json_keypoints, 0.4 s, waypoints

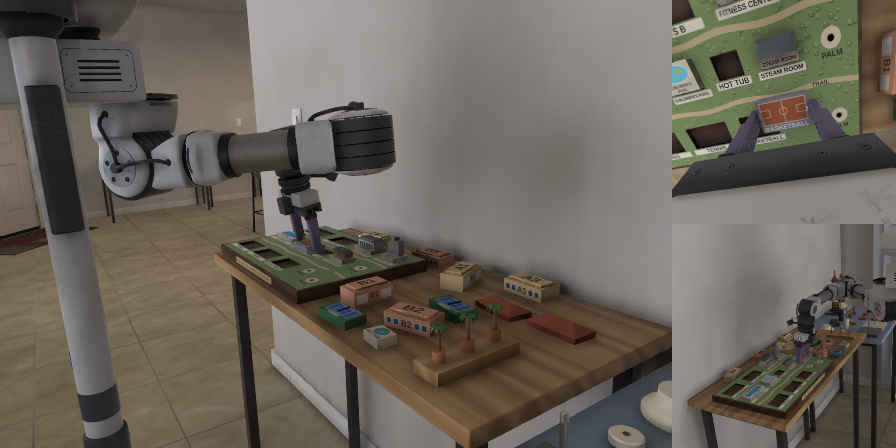R 583 104 906, 17 -1 -99, -2 -100 0, 67. Base. Camera 97 -851 1178, 49 84 -21, 86 -51 -5
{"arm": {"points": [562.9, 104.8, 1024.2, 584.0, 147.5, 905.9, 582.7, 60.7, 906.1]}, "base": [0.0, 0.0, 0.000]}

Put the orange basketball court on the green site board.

{"arm": {"points": [530.6, 158.9, 1002.3, 551.3, 197.7, 884.0, 550.2, 119.7, 883.9]}, "base": [-0.5, -0.3, 0.000]}
